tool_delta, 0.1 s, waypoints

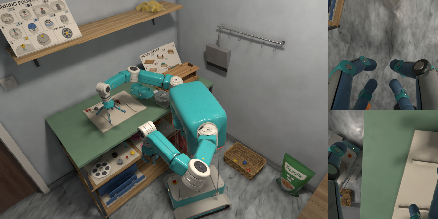R -436 969 1155, 0 100 0, -6 0 100, 123, tips 0 -69 124, 96 0 109, 0 68 125, -95 0 110. L -132 930 726, 0 100 1, 94 0 35, 29, tips 0 21 123, 21 0 123, 0 -21 123, -21 0 123. Base. Camera 1167, -5 64 77, 100 7 0

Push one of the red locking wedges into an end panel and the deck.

R501513504501500504484t500510502i498500502m500484503r500500501 L499503499500500500501t500500500i500500500m500500500r499500500 B499500501
